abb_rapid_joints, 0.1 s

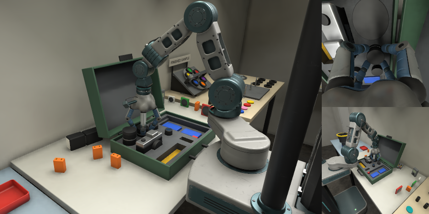R joints 44 -56 19 122 0 39 62, 501 -51 80, 1 0 -100, 64 -77 1, 51, tips 0 -35 157, 36 0 157, 0 35 158, -34 0 157. Torso joints 592. Base. Camera -92 680 563, 53 -76 -38, -81 -58 4
MoveAbsJ [44.2,-56.0,18.6,122.1,0.5,38.9,61.9], vmax, fine, tool0;
g_MoveTo 50.9;
Set_thumb [0.0,-35.1,157.3];
Set_index [35.5,0.0,157.2];
Set_middle [0.0,34.8,157.7];
Set_ring [-34.2,0.0,156.8];
Set_torso [591.5];
Set_base [0.0,0.0,0.0];

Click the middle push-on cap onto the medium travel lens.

MoveAbsJ [44.4,-55.8,16.5,121.7,0.5,41.5,61.0], vmax, fine, tool0;
g_MoveTo 56.6;
Set_thumb [0.0,-37.7,157.4];
Set_index [37.5,0.0,157.3];
Set_middle [0.0,38.8,157.7];
Set_ring [-36.3,0.0,156.9];
Set_base [0.1,0.0,0.0];
